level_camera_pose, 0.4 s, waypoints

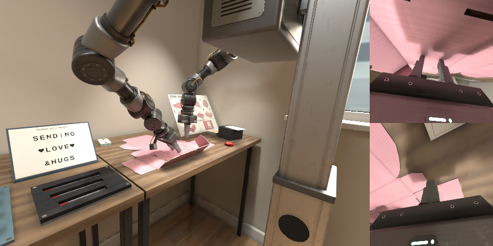R 24 260 987, 0 100 -8, 82 5 57, 0. L -30 280 790, 45 76 48, -73 -1 69, 34. Base. Camera 299, 1 19 98, 100 -5 0
R506565497500600492582505557000 L492570447545576548427499569034 B500500500

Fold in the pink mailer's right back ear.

R506572498500600500565500576000 L493573447544577547427500569035
